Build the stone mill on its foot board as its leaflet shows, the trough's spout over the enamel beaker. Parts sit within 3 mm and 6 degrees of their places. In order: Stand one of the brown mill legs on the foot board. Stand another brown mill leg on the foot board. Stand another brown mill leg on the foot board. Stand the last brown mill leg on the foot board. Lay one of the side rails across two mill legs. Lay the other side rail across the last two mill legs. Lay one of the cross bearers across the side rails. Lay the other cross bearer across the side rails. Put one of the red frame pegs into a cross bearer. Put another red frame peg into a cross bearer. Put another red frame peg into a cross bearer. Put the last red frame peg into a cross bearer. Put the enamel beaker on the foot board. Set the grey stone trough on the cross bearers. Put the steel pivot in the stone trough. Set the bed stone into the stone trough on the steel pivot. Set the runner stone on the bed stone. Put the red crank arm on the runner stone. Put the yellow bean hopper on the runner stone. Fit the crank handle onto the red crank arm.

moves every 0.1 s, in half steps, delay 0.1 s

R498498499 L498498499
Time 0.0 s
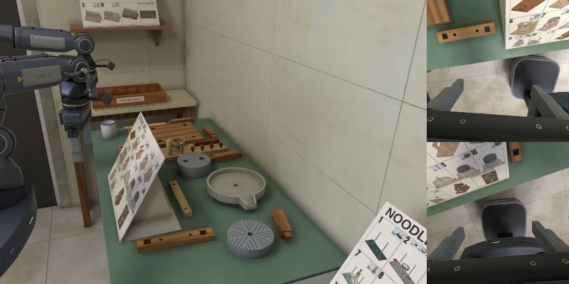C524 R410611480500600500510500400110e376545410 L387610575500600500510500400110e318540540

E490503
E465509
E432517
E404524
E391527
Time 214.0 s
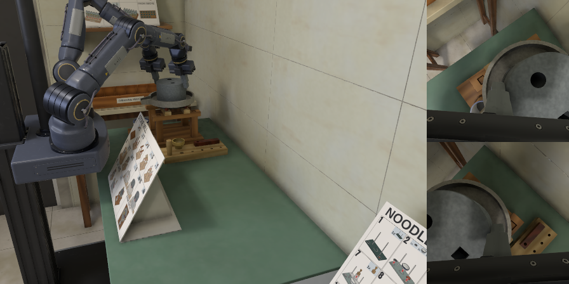C524 R471614665516594529592496461000e428541578 L434614681511594532593501464000e366512650

R505498498 L492496504
L494498500
hold
hold
hold
hold
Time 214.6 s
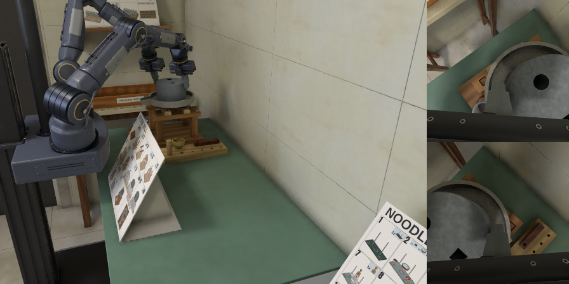C524 R472614665517594529592496461000e428541578 L433614682511594532593501464000e365512650

R498496495
L499498496
hold
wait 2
R499466496 L497466497
R503442492500502500511 L496436494500500500512
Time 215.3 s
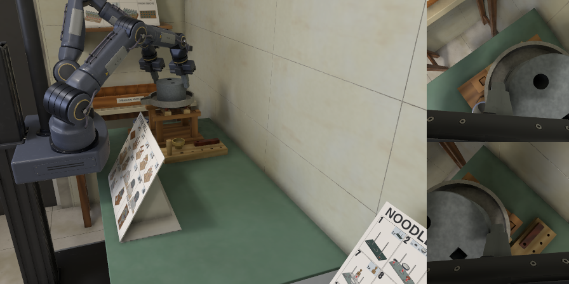C524 R471614664517594529592496461000e428541578 L433614682511594532593501464000e365512650

R517470476500512500500 L484436490497510503500
R532530458499524502523 L473462486494522506526
R541566453499532504500 L467480486493530508500
R540576455499536504529 L464492483490532509540
R538580454499538504500 L464498483490532511500
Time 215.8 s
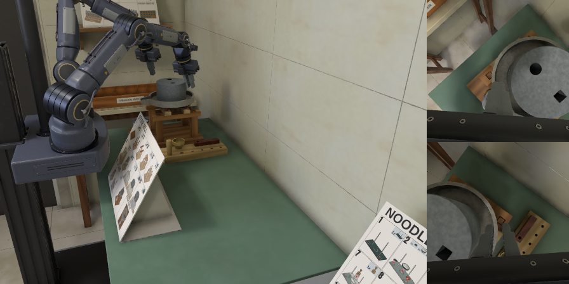C524 R478615658519595526585497448021e429539576 L428603679512596527587503451000e354510647

R538582454499538504512 L464500483490534511540
R539584452499536504500 L462502482490534511540
R536580454499536502500 L462504482490534509540
R536580454499536502500 L461502484490534509540
R536582454499536504500 L461502484490534509532
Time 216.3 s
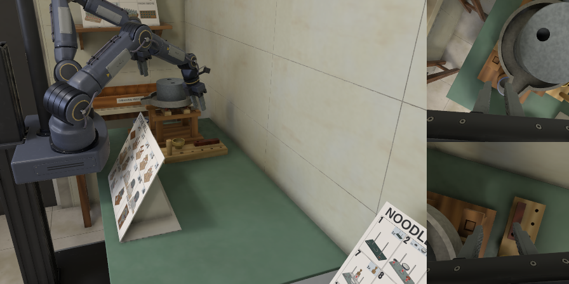C524 R488637646524596517563499422048e433546578 L419603675509599514568504427028e347509645

R535580457501536504500 L462502482490532511500
R532574465501532503500 L462502482490532511500
R526568475499524502500 L462502482490534511500
R519558490499514502500 L463502484490532509500
R510532497500506500500 L476500489494520504500
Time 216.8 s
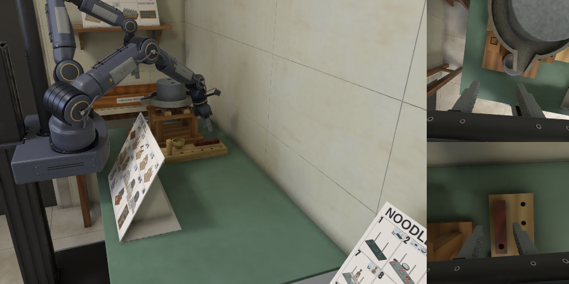C524 R497658637524597509537500407048e438559582 L409604671503600503541501409060e343509643

hold
hold
R499498497
hold
hold
R504518499
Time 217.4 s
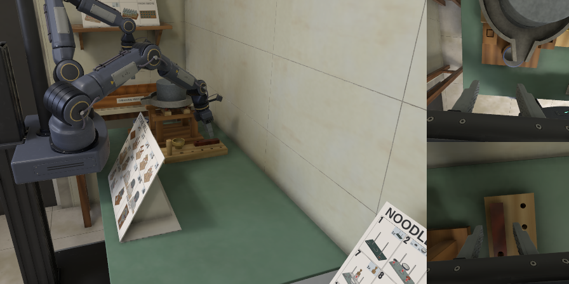C524 R498662636525597508534500406048e439563583 L406604670501600500533500406060e342509643

R510538502
R512550502
R511542504500500500460
R506528500500500500460
R503510499502500501460
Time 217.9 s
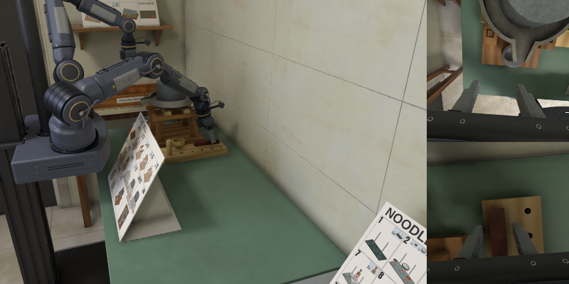C524 R501672637524597508534499406048e442572584 L406604670501600500533500406060e342509643

hold
R499498497501500498462
R499498497
R499500497500500500500
hold
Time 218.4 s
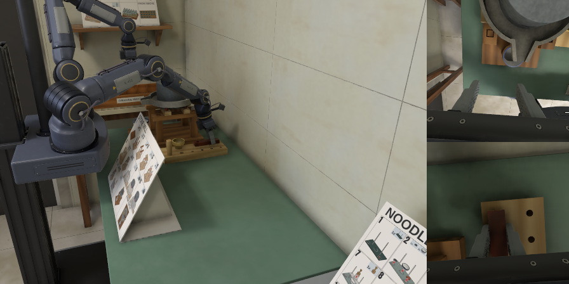C524 R501673637525597509534500406025e442574584 L406604670501600500533500406060e342509643

hold
R499498497
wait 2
R499466497
R498432499501498498500
R495414502500488500500
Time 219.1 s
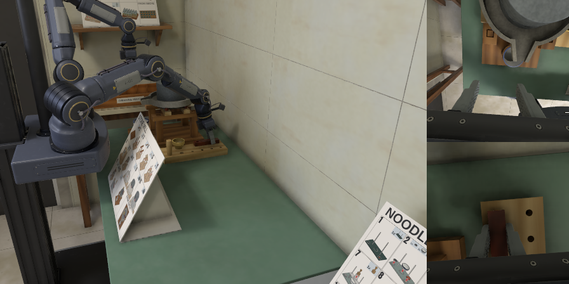C524 R501671637524597509534500406025e442572584 L406605670501600500533500406060e342509643

R489418502499476502500
R485420505500468500500
R482422508500464500500
R480426508500464500500
R480424508500464500500
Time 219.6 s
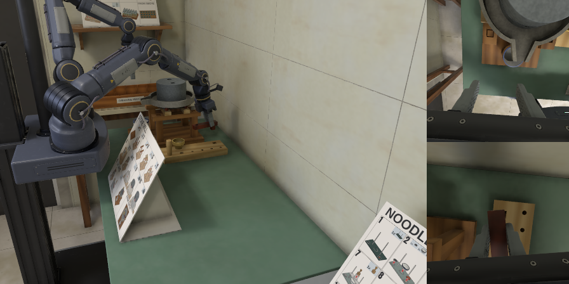C524 R498650639522597514554500416025e441556578 L406604670501600500533500406060e342509643

R479426510500464500500
R479424510500462500500
R478426507499462502500
R478426507499464502500
R478428509500464500500
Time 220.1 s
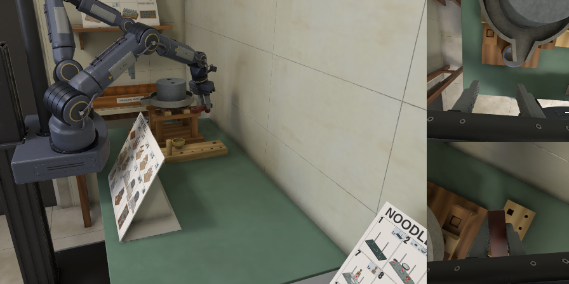C524 R493630642516597520579500439025e440545571 L406604670501600500533500406060e342509643

R475428510500462500500
R467430514500462500500
R460436515500464500500
R453442519500464500500
R448446521500464500500
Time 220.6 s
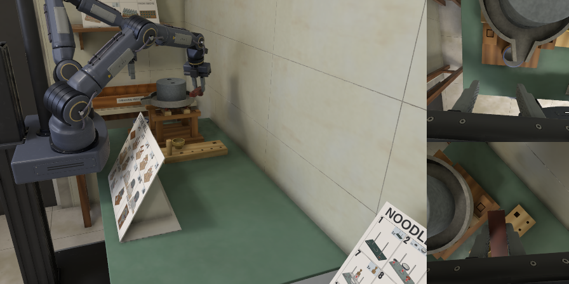C524 R486611646508597524595499470025e439539567 L406604670501600500533500406060e342509643

R444454524500464500500
R439460527502464501500
R435468527502462501500
R433470527500462500500
R433472527499464502500
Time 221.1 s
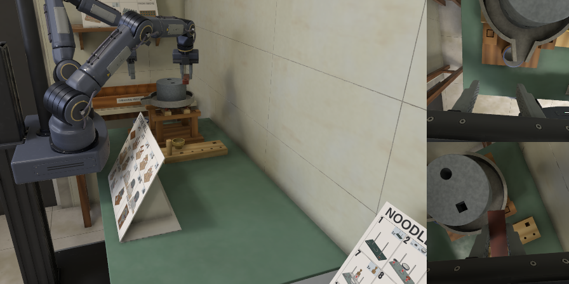C524 R470600653499597526600499504025e435537568 L406604670501600500533500406060e342509643

R435476527499464502500
R448500521500472500500
R465524513500480500500
R483522505 L499498497
hold
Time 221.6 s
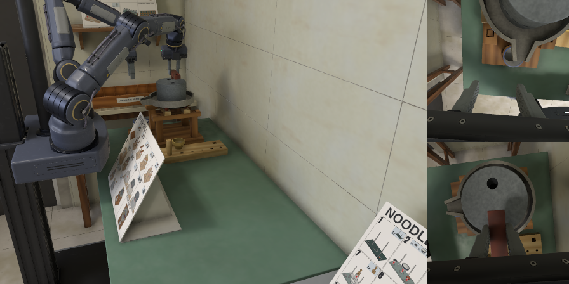C524 R456598660492597524595500532025e432538573 L406604670501600500533500406060e342509643

hold
hold
R499500497
R501504498501498498500
R501508496
R501508496
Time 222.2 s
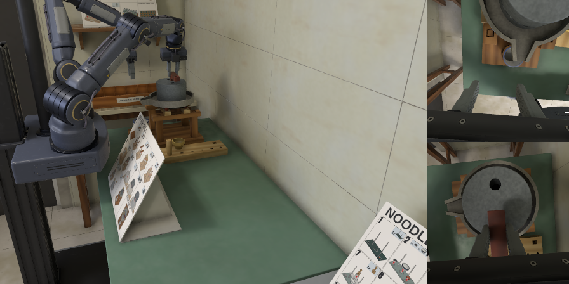C524 R456600661492597524594500533025e432539573 L406604670501600500533500406060e342509643

R499508497
R499508497
R499510497
R499510496
R498512495
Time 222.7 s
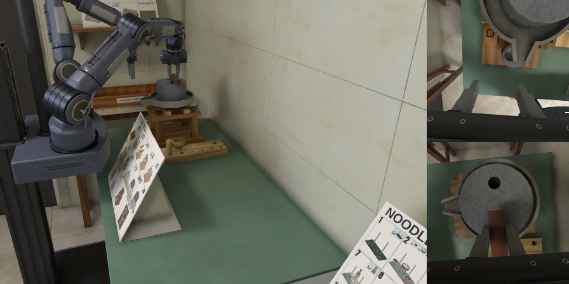C524 R456603661492597524594500534025e432539573 L406604670501600500533500406060e342509643

R499514497
R499510497
R499508497
R499508497
R499508497
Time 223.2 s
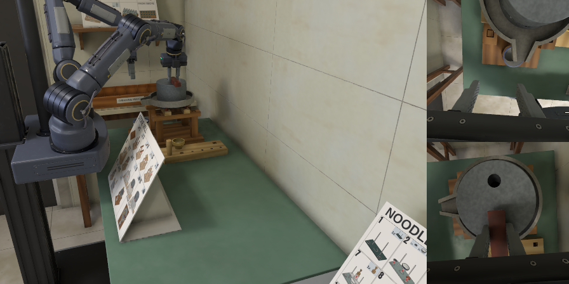C524 R456606661492597524594500534025e433540573 L406604670501600500533500406060e342509643

R499510497
hold
hold
R499500497500500500517
R499498497
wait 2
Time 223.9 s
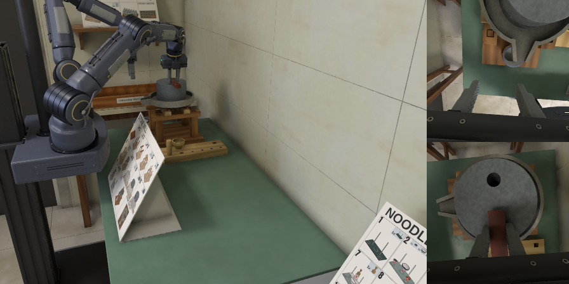C524 R456608661492597524594500534025e433540574 L406604670501600500533500406060e342509643

hold
hold
hold
hold
R502466488
R504436476500502500500
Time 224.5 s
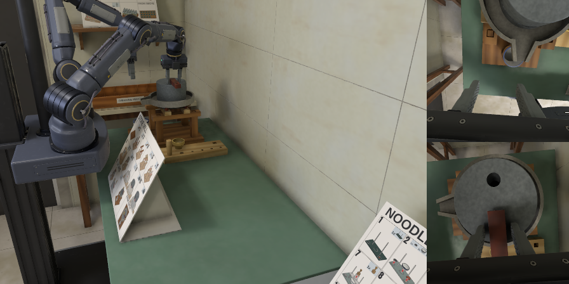C524 R456608661492597524594500534042e433540574 L406604670501600500533500406060e342509643

R508432450499510502503
R513452424497520503504 L502500494500498500503
R518478404495528502500 L521508478503494499500
R517496395493534502500 L542518460503492497506
R517506395495534502503 L558526447503488497500
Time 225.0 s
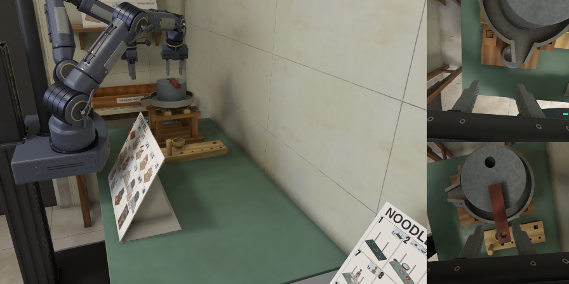C524 R459595646494597523598501521046e432528560 L408605669501600500535500406060e343509644

R515506395494534504505 L567530439504484495509
R516506391492534504500 L571532434504484495500
R515506395493534502500 L569530434503484492504
R514506397495532502500 L571530434503484492500
R515506395494532504505 L570530436505484493503
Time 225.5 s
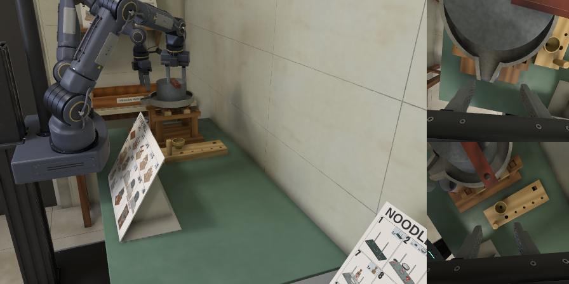C524 R464597618498598519599504488051e428517541 L426614653504600504547501412073e358510648

R517506394492534504500 L570530436504484495500
R515506395493534502500 L568530435502484494500
R516506393493534502500 L568536435503484492500
R515506395495534502504 L567540439505484493500e587526476
R515506395494534504500 L563550444505484493500
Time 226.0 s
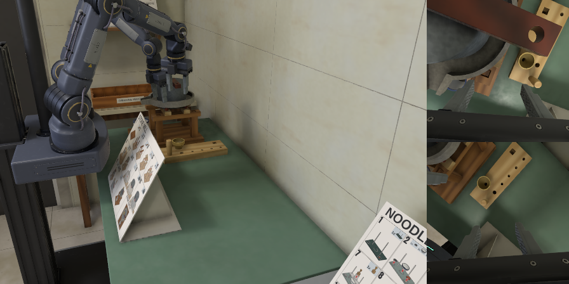C524 R468599590501599514591505458056e422511524 L444623636508599508560502420076e381514646

R515506395492534504500 L556562450503484492503
R515506395493534502500 L544574461503486492500
R514506397493532502500 L532582471502486494500
R512506396495532502500 L525584477502486494500
R512506396494534504500 L521582484504486495500
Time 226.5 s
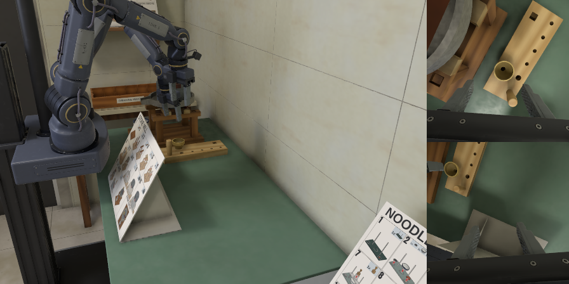C524 R472601562502600509573504432060e416509512 L458641624512598513571501429079e404524635

R515506395492534504500 L513572494504490495500
R514506397493534502500 L509558503501494496500
R513506400493534502500 L504534506
R511506410495530502500
R510504421495526502500
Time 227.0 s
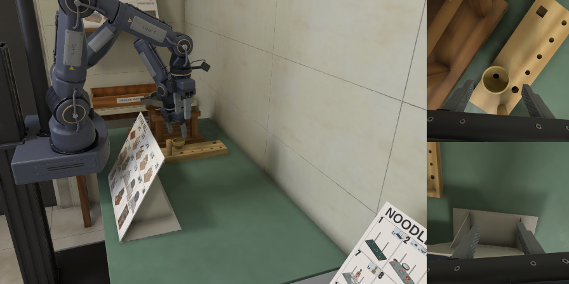C524 R476604534501600503548502412060e411509504 L463658622513598516576500435079e416533627

R506502436496520501500
R503500463496512501500
hold
hold
hold
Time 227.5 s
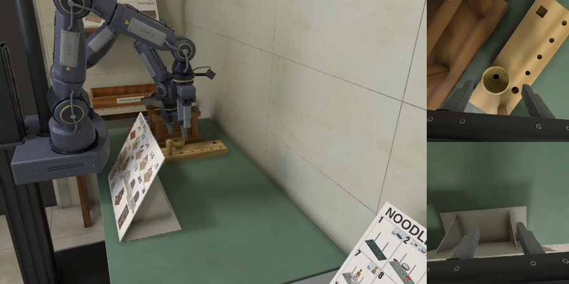C524 R478604520500600500534500406060e411509503 L463658622514598516576500435079e416533627

hold
hold
R496500505 L497500503
hold
R497498503
hold
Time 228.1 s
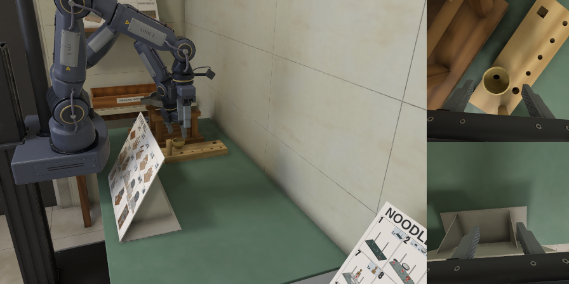C524 R478605521500600500534500406060e411509503 L462658623514598516576500435079e416533627

hold
L497518503
L496538505
L500548506
L504544508500500500470
L500528506
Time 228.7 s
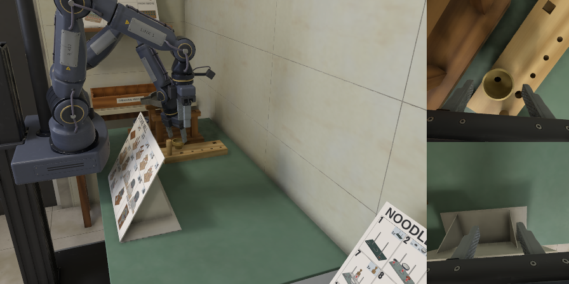C524 R478605521500600500534500406060e411509503 L462665624513598516576500435079e420538625

L499510502
hold
hold
L497500501
hold
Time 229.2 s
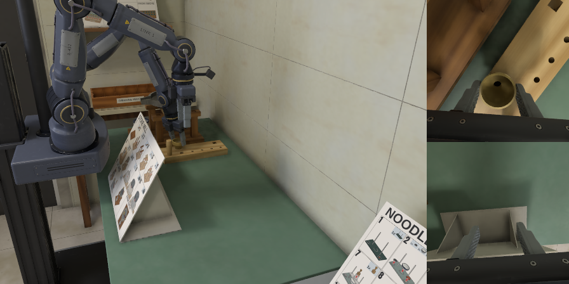C524 R478605521500600500534500406060e411509503 L463669624513598516576500435055e422541624

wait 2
L497468501
L497434501e464458527
L493408502500502500500e448442538
L487400506500504500500
L486394510500506500500
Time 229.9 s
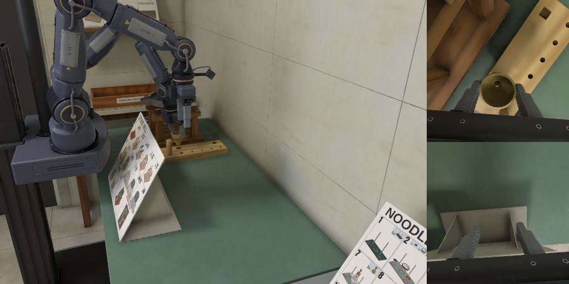C524 R478605521500600500534500406060e411509503 L462657624514598516576500435055e416533629

L482396508500506500500
L482398508500506500500
L482396508500506500500
L481398510500506500500
L481396510500506500500
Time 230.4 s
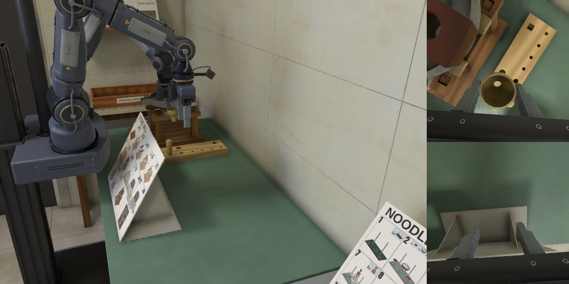C524 R478605521500600500534500406060e411509503 L459629627515598515572500430055e396518637

L481398510499506502500
L478398513499506502500
L463404519500506500500
L447418528500506500500
L431446539502506501500
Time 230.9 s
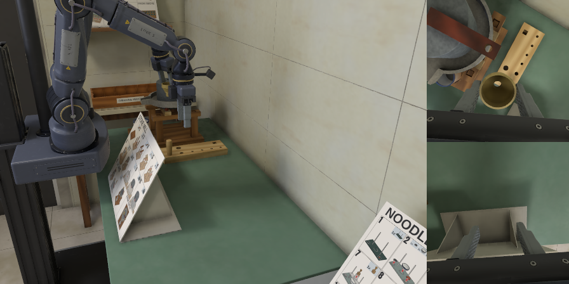C524 R478605521500600500534500406060e411509503 L452602630516598514568500426055e375510641

L421468552502506501500
L434486570500506500500
L454492585499506502500
L487492593499506502500
L515490599500506500500
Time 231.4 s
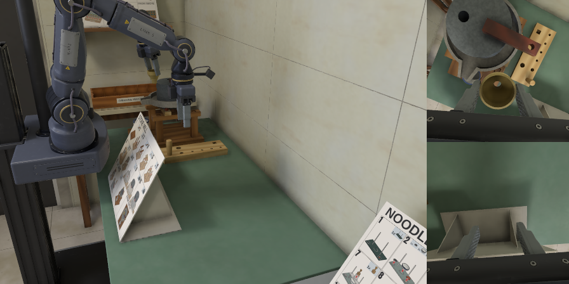C524 R478604521500600500534500406060e411509503 L436594646516598513563500422055e354508644

L532490599503506499500
L540490593503506499500
L543490588500506500500
L539494580500506500500
L526514556
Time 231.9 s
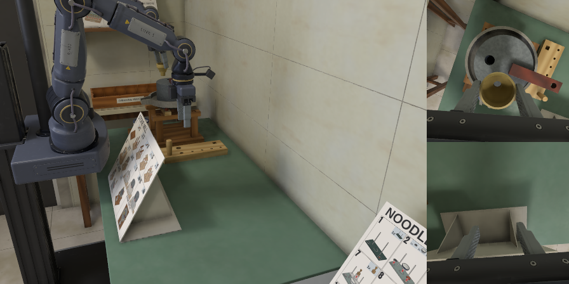C524 R478604521500600500534500406060e411509503 L445591672516598512558500419055e362510648

L514532533
L504524512
L499510502
hold
hold
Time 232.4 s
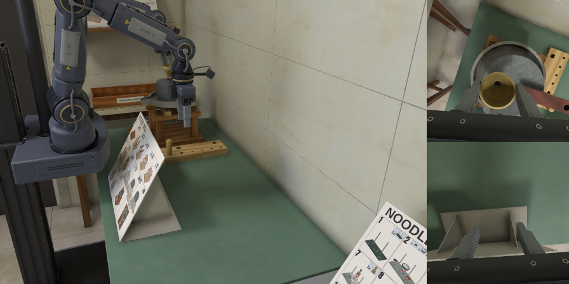C524 R478604521500600500534500406060e411509503 L449596680517598512557500418055e368512651

hold
hold
L499498497
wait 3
L500502500
L500506500
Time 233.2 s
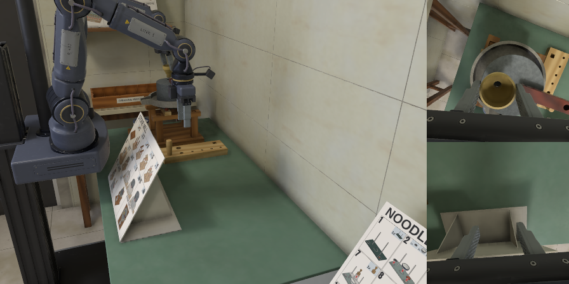C524 R478604521500600500534500406060e411509503 L449596680517598512557500418055e368512651

L500508500
L498510499
L497512501
L497514501
L498516499
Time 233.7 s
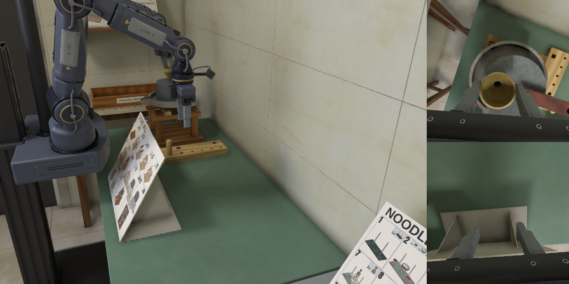C524 R478604521500600500534500406060e411509503 L449599680517598512557500418055e370513651

L498516499
L498516499
L496516499
hold
L498502499
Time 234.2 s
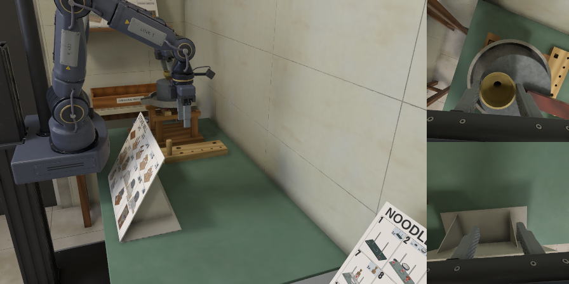C524 R478604521500600500534500406060e411509503 L449603680517598512557500418055e371514652

hold
hold
L498498499
hold
hold
hold
L498498499500500500517
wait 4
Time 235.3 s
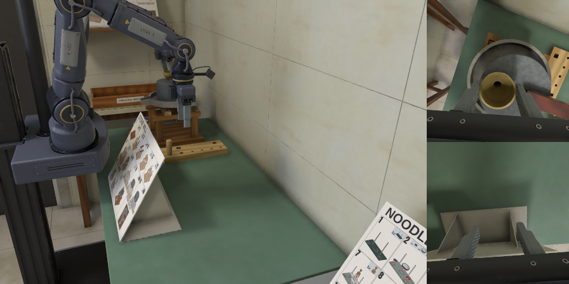C524 R478604521500600500534500406060e411509503 L449603680517598512557500418063e371514652

hold
hold
hold
L493470495
L488446485500502500497
L490450456500508500500
